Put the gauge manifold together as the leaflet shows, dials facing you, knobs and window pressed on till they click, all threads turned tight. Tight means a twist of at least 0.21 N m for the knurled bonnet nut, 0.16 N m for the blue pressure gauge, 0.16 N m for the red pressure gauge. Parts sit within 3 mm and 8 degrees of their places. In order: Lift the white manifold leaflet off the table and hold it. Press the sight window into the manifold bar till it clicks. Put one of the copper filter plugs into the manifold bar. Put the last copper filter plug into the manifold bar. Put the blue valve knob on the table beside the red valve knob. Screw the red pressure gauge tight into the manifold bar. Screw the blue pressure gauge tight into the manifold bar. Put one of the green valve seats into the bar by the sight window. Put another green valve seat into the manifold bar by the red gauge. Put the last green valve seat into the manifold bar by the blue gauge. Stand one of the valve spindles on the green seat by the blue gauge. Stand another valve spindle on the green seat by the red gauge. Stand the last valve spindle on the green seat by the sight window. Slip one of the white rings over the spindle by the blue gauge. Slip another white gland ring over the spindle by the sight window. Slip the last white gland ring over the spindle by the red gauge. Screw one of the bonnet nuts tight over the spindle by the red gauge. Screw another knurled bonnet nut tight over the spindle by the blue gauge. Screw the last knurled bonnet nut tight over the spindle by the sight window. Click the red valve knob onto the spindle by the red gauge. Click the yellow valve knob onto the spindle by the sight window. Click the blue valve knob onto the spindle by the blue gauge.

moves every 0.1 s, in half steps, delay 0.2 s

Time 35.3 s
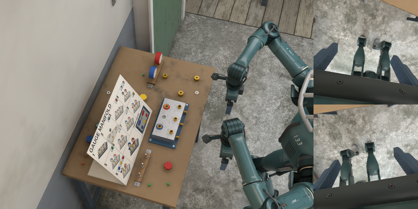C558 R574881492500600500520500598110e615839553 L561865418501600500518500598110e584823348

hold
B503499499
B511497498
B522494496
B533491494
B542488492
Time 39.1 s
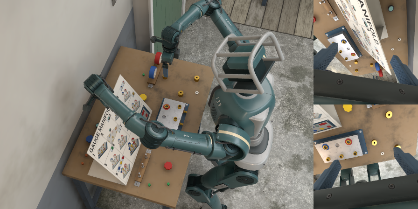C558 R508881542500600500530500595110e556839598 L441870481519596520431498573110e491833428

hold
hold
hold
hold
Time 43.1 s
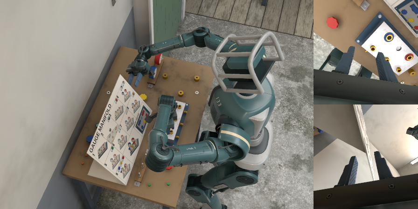C558 R462904525472500404583450476036e549890592 L505908471501600500480500598046e497830400

R482500430
R487500458
hold
R499500498
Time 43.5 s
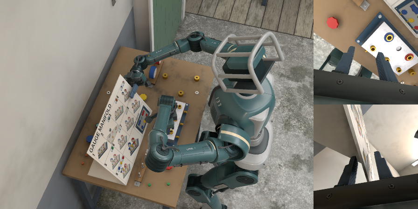C558 R457905511473500404583450476036e543890585 L505908471501600500480500598046e497830400

R500500500500500500464
R500500500
hold
hold
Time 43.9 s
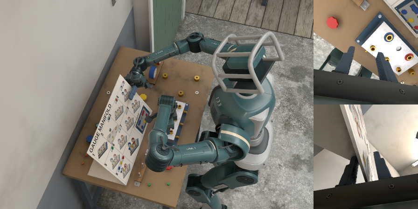C558 R457905510473500404583450476024e542891585 L505908471501600500480500598046e497830400

hold
hold
hold
hold
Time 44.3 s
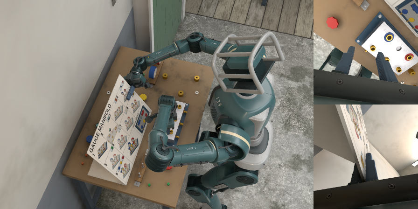C558 R457904510472500404583450476003e543890585 L505908471501600500480500598046e497830400

R500488500
R500468500
R500432500
R500404500
R500394500494500502500
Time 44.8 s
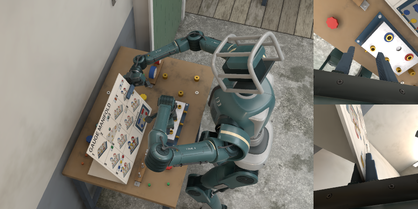C558 R457898510472502404583450475003e543886587 L505909471501600500480500598046e497831400

R500394500
R504396499e498446513
R506396498e498442511
R508396499e499448509
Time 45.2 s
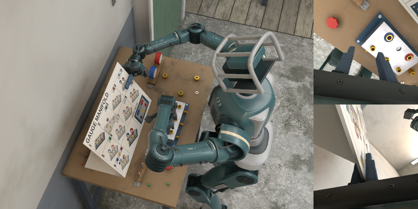C558 R457876510472501404583450476003e542875591 L505908471501600500480500598046e497830400

R508398497
R508398497
R509396497
R510396499494500502500
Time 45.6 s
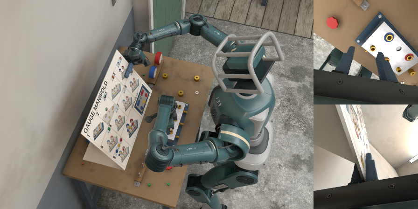C558 R459854510472501404583450476003e542863592 L505909471501600500480500598046e497831400

R508396497
R508396497496500501500
R508398497
R508398497e501438485
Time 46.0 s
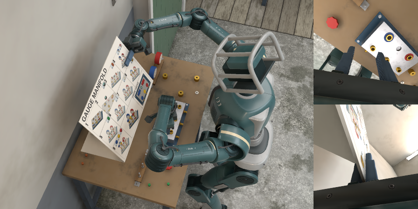C558 R461832509473500404583450476003e542852591 L505909471501600500480500598046e497831400

R508396497e500438481
R508398497e498444477
R508398497e497448473
R508398497e493450468
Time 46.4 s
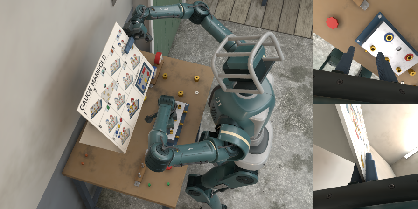C558 R463810509473500404583450476003e542839586 L505908471501600500480500598046e497830400

R508400497e494452464
R506420498e493462468
R504446499e495476479
R500474500e497490491
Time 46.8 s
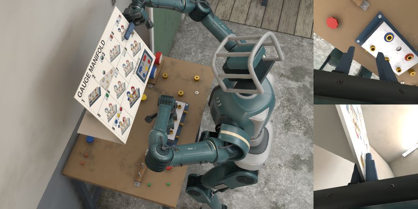C558 R464790508473500404584450476003e541828579 L505909471501600500480500598046e497831400

Re499496498
hold
hold
L477506508499500503500
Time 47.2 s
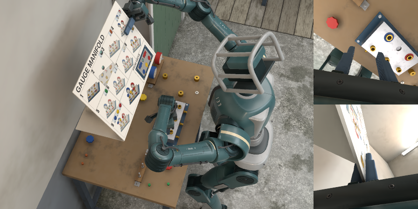C558 R464787508473500404584450477003e541826577 L505909471501600500480500598046e497831400

L450516515499500504500
L425526522498500507500
R500498500 L405532527499500509500e481518532
L398534529498500511500e480518541
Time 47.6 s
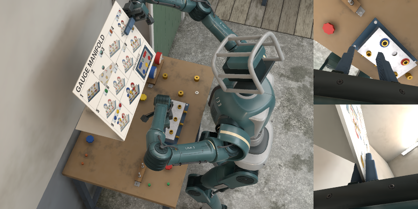C558 R464787508473500404584450476003e541826578 L496912474498600499480500598046e495833403

L398532529498500511500e481520543
L396532530498500511500e482524545
L396534530500500511500e482528546
L396534530500500511500
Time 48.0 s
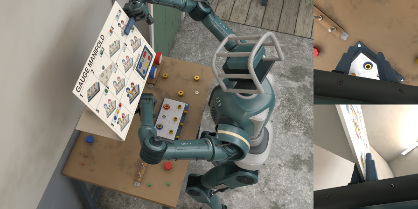C558 R465787508473500404584450476003e542826578 L474919480491600497480501598046e491837412

L398534529500500511500
R500498500498500501500 L398534529498500511500
L396534530498500511500
L397532532500500511500
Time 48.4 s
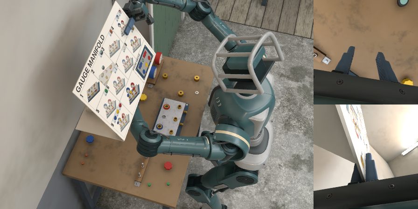C558 R465787508473500404584450476003e541826577 L451927486484599496479501598046e487845424

L399534531500500513500
L404534529500500513500
L412534526500500511500
L429532521499500509500
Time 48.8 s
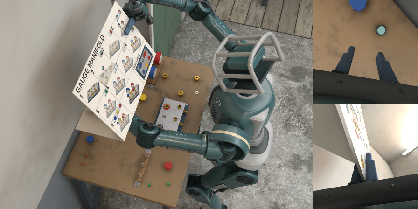C558 R464787508473500404584450476003e541826577 L430934492476597495479500598046e486857438

L448534516
L470526511499502504500
hold
hold
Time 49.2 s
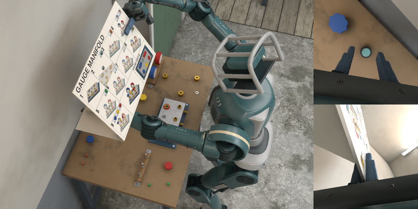C558 R464787508473500404584450476003e541826577 L418941495473596494480500598046e490869453

hold
L500502500
L504506501
L507510502
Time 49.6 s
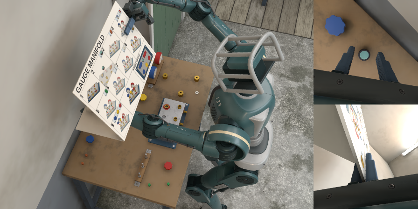C558 R464787508473500404584450476003e541826577 L418941495472596494480500598046e490870453

L504516501
L504524501
L503520501
L501510502
